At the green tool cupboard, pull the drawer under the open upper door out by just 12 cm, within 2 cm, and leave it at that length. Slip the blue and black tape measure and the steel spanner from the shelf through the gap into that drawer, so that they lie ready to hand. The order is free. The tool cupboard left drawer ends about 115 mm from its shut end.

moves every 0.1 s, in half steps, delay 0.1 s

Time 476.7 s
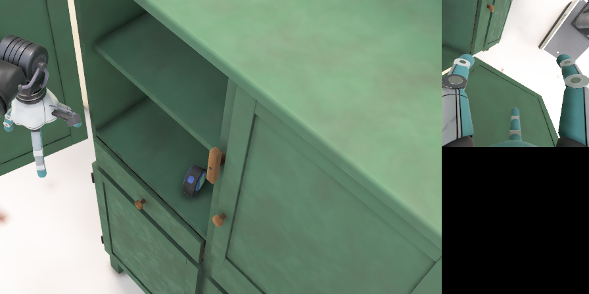C555 R434776439501600500421501438142t500418647i571541647m429541647e423715416

hold
R506500501501502494500t500504500i497498500m503498500
R514498501506504483500t500507500i494497500m506497500
R522494501508506471500t500510500i491495500m509495500
R531486498511506459500t500510500i491495500m509495500
R539476500514506452500t500509500i491495500m509495500
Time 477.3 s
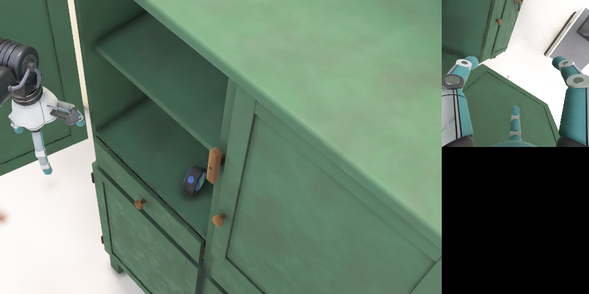C555 R440775439521598505421520442127t500428647i562536647m438536647e417715413

R541466500515506450500t500507500i491495500m509495500
R541454498515504448500t500505500i491495500m509495500
R541444500515504446500t500505500i491495500m509495500
R541434498513502448500t500506500i491494500m509494500
R541426498511500447500t500507500i491494500m509494500
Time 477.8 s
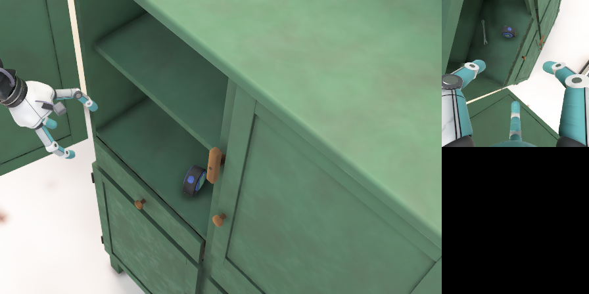C555 R452762439563576516439561450100t500438647i549528647m451528647e404715406

R542418496512500445500t500508500i491494500m509494500
R540410496510500445500t500508500i490495500m510495500
R538406496507498446500t500508500i490494500m510494500
R536402495505498446500t500508500i489494500m511494500
R532402494505498448500t500508500i489494500m511494500
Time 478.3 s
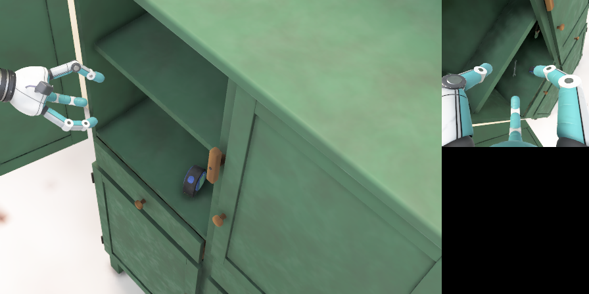C555 R463737438591536522477586455071t500450647i535520647m465520647e399715401

R529404496502498451500t500509500i489494500m511494500
R526418495501498457500t500510500i495497500m505497500
R519436496501500467500t500511500i496497500m504497500
R511460496500500480500t500512499
R504482499t500502499i497498499m503498499
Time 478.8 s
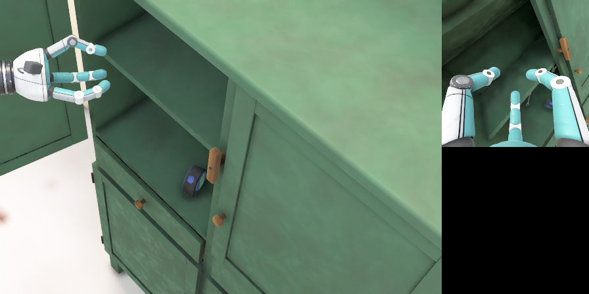C555 R468718438597505523507589456046t500465647i525514647m475514647e400715400

Rt500509497i487493495m513493495
Rt500502500i499500499m501500499
Rt500503501
R500502500t500499501i503502501m497502501
R500508500t500508497i490494496m510494496e500508502
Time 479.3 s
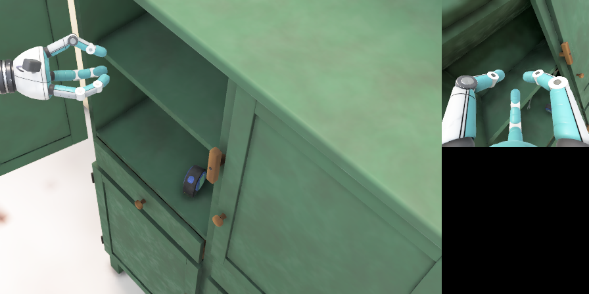C555 R468717438597504523507589456038t500470647i522513646m478513646e400715399

R500518500t500501500i502501501m498501501e500520500
R500528500t500504499i497498499m503498499e500530500
R500536500t500497502i507504503m493504503e500536500
R500544500e500540500
R500552500t500498501e500544500
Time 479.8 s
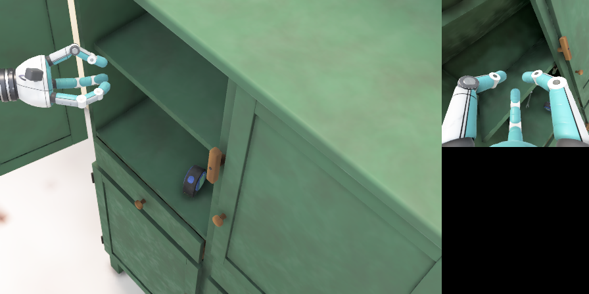C555 R468725438597504523507589456035t500473646i522512646m478512646e400723399

R500558500e500546500
R500556500e500544500
R500550500e500544500
R500550500e500544500
R500550500e500544500
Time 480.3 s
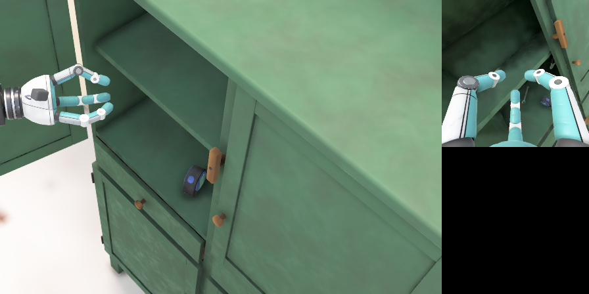C555 R468739438597505523506589455039t500472647i523513647m477513647e401735400

R500548500e500544500
R498548500e500544500
R498548500e500544500
R500550500e500544500
R500550500e500544500
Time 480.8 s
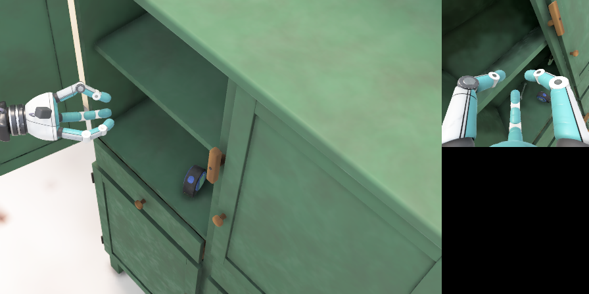C555 R468752437597505523506589455039t500472647i523513647m477513647e400748399

R500548500e500544500
R500552500e500544500
R500552500e500544500
R500548500e500544500
R500548500e500544500
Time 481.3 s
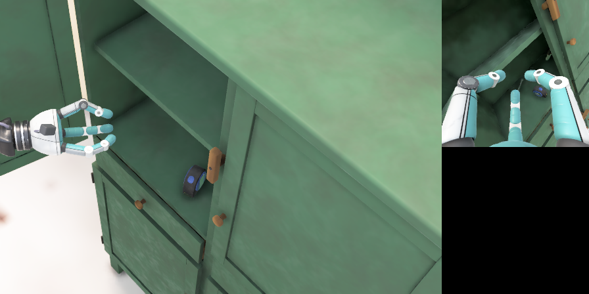C555 R468764437597505523506589455039t500472647i523513647m477513647e400760399

R500550500e500544500
R500548500e500544500
R500548500e500544500
R500550500e500544500
R500550500e500544500
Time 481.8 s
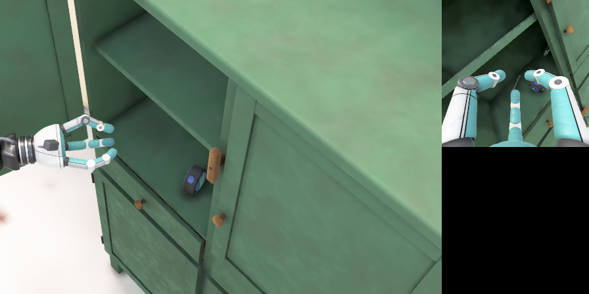C555 R468777438597505523506589455039t500472647i523513647m477513647e400773399

R500546500e500544500
R500538500e500544500
R500528500e500534500
R500518500e500520500
Re500508500
